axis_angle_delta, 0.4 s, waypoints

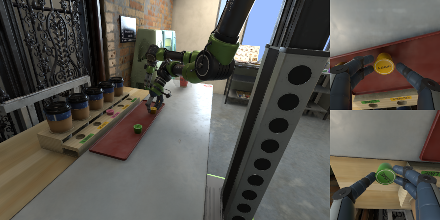R 546 -317 83, 17 3 -98, -16 99 0, 30, tips 0 -24 145, 12 23 146, -12 23 146. L 420 -66 36, 16 -7 -98, 35 94 0, 42, tips 0 30 145, 12 -29 146, -12 -29 146. Base. Camera 166 746 438, 20 -88 -43, -96 -26 7

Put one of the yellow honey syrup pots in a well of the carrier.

right position: 0.0 0.0 0.0; gripper: 1.6; thumb: 0.0 1.1 -0.3; index: 0.0 -0.9 -0.2; middle: 0.0 -0.8 -0.2
left position: 0.1 -0.1 0.0; gripper: 1.7; thumb: 0.0 -1.2 -0.3; index: 0.0 1.0 -0.2; middle: 0.0 1.0 -0.2
base: 0.0 0.0 0.0
